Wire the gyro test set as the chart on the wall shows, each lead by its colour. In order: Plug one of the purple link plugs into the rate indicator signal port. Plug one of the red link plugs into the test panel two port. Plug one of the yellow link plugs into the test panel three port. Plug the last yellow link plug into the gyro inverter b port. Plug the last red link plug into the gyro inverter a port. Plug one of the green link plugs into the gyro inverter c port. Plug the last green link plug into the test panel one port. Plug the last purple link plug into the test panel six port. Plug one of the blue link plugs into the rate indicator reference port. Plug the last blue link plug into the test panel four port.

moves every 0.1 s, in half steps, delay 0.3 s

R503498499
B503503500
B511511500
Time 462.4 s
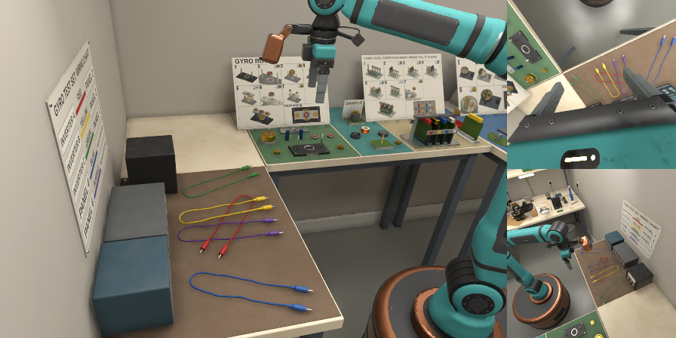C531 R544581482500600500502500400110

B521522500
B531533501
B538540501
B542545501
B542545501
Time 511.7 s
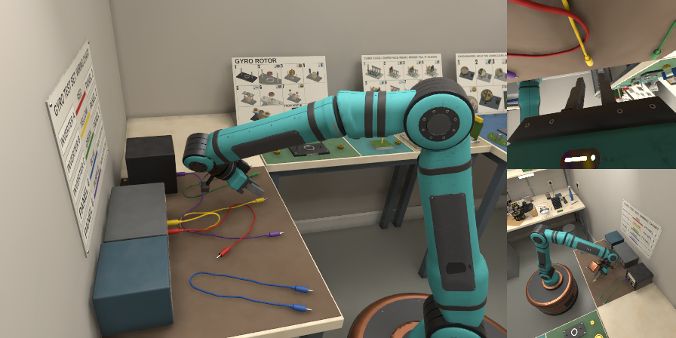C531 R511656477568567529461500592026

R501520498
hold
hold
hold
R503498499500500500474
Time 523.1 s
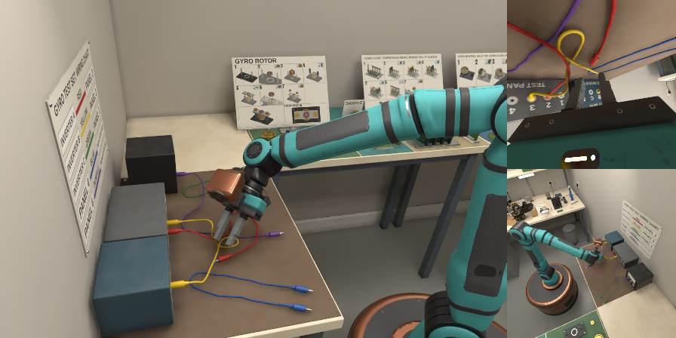C531 R487654419459567438583500444026

R517504499502532501500
R523506500502542501500
R524510499502550501500
R523514498502552501500
R511526493500552500500
R500534488500548500500
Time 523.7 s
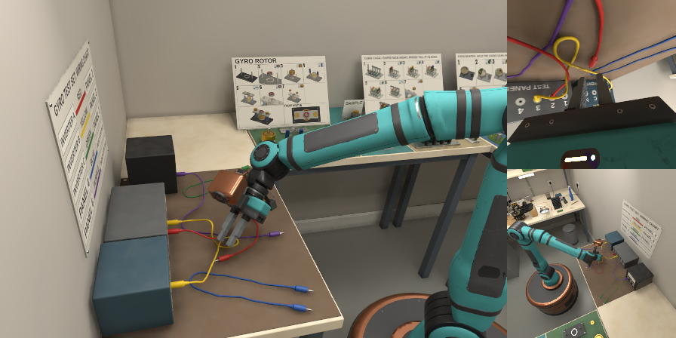C531 R489655419450567445574500432019

R489538484500534500500
R483534485502520501500
R484524488
R488516493
R494506494
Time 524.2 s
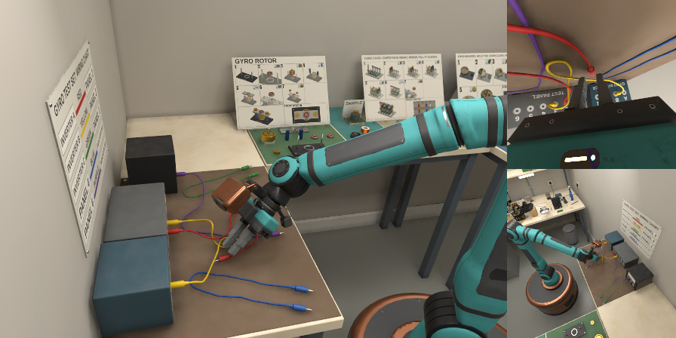C531 R490661418436567463550499414019

hold
hold
hold
R500498500500500500481
hold
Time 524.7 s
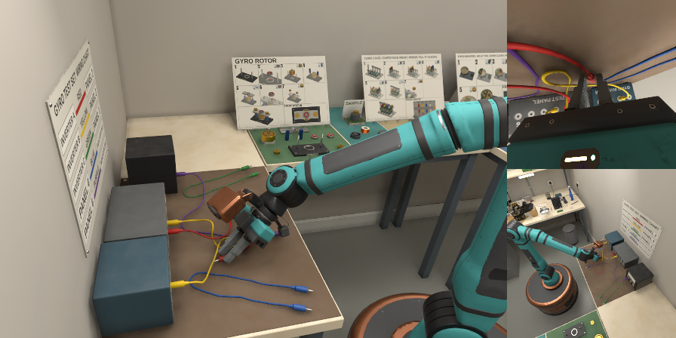C531 R488664416435568465548500412019

hold
hold
R506492501
R516484505
R522466509
R526444511
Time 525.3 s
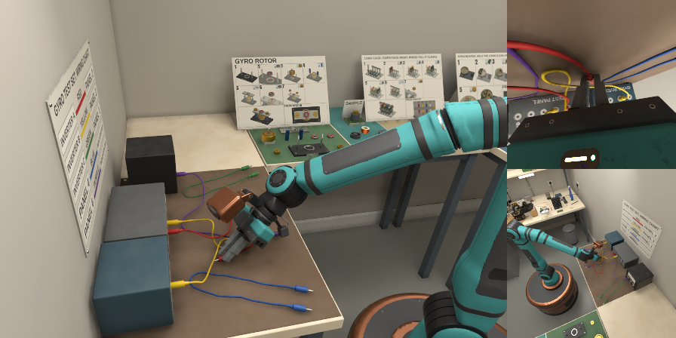C531 R488664416435568464548500412011

R521440511
R515454507
hold
hold
hold
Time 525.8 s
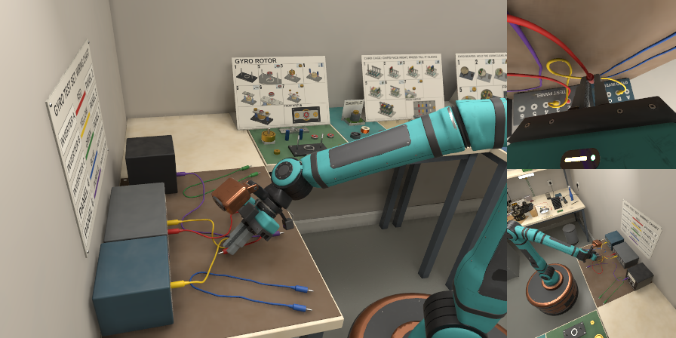C531 R491657418435568464548500412011

hold
hold
hold
R500480496500502500500
R497464486500506500500
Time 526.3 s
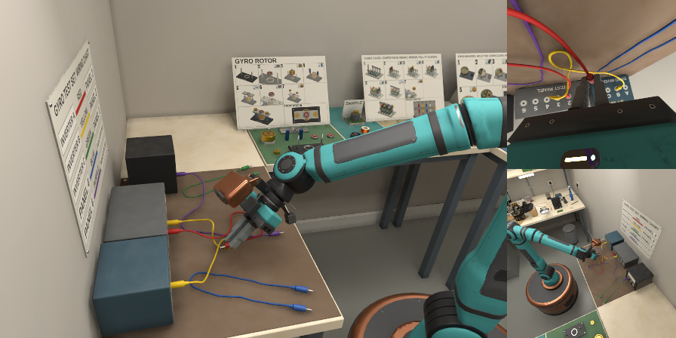C531 R491655419435568464548500412011

R487450457500514500500
R480446423501524498500
R469450388501528498500
R463456366500528500500
R462464353499524502500
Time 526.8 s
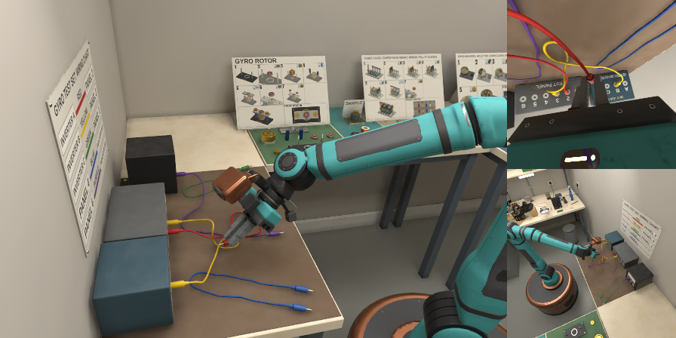C531 R489649412434569470541500409011

R462472353498520503500
R460488364498516503500
R456506382498514503500
R452530415
R452546449
